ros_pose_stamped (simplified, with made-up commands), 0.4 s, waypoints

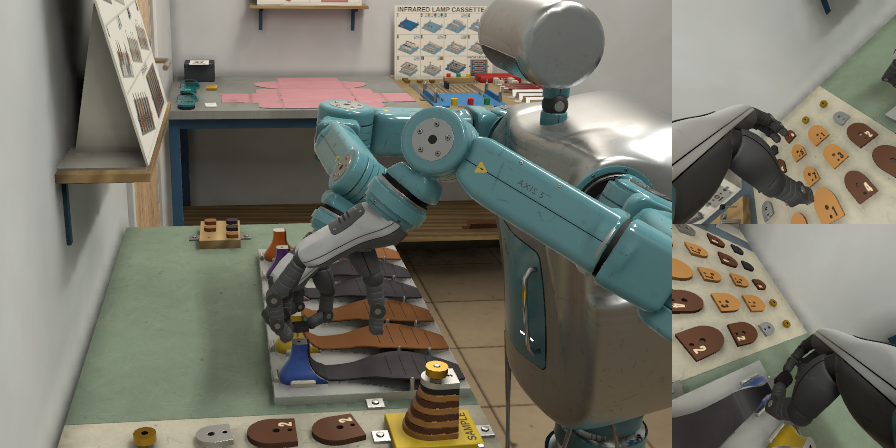R 513 139 82, 0 0 -100, 90 43 0, 10, tips 18 29 106, 18 65 108, 7 44 65. L 499 379 207, 0 0 -100, -100 -1 0, 80, tips 15 1 125, 24 -94 125, 7 -94 125. Base. Camera 597 1209 602, -12 -94 -32, -99 12 2
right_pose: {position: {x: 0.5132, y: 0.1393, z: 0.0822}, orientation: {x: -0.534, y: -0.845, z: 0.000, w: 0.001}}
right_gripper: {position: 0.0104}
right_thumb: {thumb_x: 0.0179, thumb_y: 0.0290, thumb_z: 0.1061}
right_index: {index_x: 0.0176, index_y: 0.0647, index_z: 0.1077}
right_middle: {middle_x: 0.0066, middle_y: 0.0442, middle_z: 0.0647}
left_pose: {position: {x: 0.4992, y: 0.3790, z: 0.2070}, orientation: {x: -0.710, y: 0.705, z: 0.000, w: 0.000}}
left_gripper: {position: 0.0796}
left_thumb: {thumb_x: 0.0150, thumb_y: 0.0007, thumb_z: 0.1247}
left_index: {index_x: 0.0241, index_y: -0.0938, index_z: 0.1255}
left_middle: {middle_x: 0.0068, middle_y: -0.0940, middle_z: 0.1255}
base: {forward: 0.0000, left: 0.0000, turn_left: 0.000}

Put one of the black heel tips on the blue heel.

right_pose: {position: {x: 0.5125, y: 0.1398, z: 0.0783}, orientation: {x: -0.573, y: -0.819, z: 0.000, w: 0.001}}
right_gripper: {position: 0.0000}
right_thumb: {thumb_x: 0.0172, thumb_y: 0.0315, thumb_z: 0.1053}
right_index: {index_x: 0.0185, index_y: 0.0609, index_z: 0.1062}
right_middle: {middle_x: 0.0068, middle_y: 0.0437, middle_z: 0.0655}
left_pose: {position: {x: 0.4993, y: 0.3792, z: 0.2069}, orientation: {x: -0.710, y: 0.705, z: 0.000, w: 0.000}}
left_gripper: {position: 0.0800}
left_thumb: {thumb_x: 0.0149, thumb_y: 0.0007, thumb_z: 0.1246}
left_index: {index_x: 0.0240, index_y: -0.0935, index_z: 0.1255}
left_middle: {middle_x: 0.0068, middle_y: -0.0942, middle_z: 0.1255}
base: {forward: 0.0000, left: -0.0001, turn_left: 0.000}
